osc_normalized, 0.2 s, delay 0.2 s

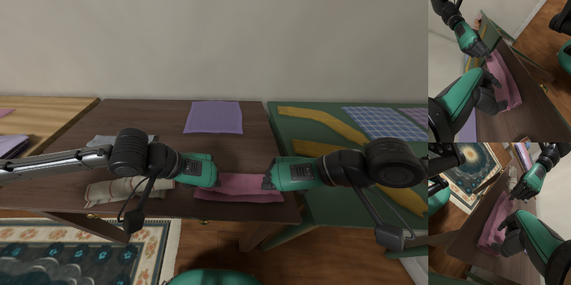R 384 -147 823, 30 -1 -95, 3 100 0, 20, tips 15 23 125, 15 71 126, 7 43 72, -10 41 65, -22 39 59. L 385 46 824, 30 0 -95, -2 100 -1, 20, tips 15 -23 124, 15 -71 126, 7 -43 74, -10 -41 64, -22 -39 59. Base. Head 3 32. Camera 196 5 1191, 69 4 -72, 5 -100 -1

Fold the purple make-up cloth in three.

[-0.013, -0.001, 0.003, -0.001, 0.028, 0.000, 0.61, 0.000, 0.000, 0.000, 0.000, 0.000, 0.000, 0.000, 0.000, 0.000, 0.000, 0.000, 0.000, 0.000, 0.000, 0.000, -0.018, -0.001, -0.002, -0.001, 0.014, 0.000, 0.61, 0.000, 0.000, 0.000, 0.000, 0.000, 0.000, 0.000, 0.000, 0.000, 0.000, 0.000, 0.000, 0.000, 0.000, 0.000, 0.000, 0.000, 0.000, 0.000, 0.000]
